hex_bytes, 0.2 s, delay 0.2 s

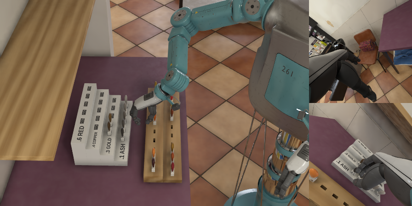R -44 1106 1115, -8 100 -1, -100 -8 1, 18, tips 15 30 124, 24 63 125, 6 63 125. L 393 978 740, 0 100 0, 72 0 69, 96, tips 15 12 123, 21 -106 124, 4 -106 125. Base. Camera 1247, 0 67 74, 100 0 0

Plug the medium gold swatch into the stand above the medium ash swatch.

8DC62188380E7F3818CFB800800800800800800800800800800800800800800800000800800800800800800800800800800800800
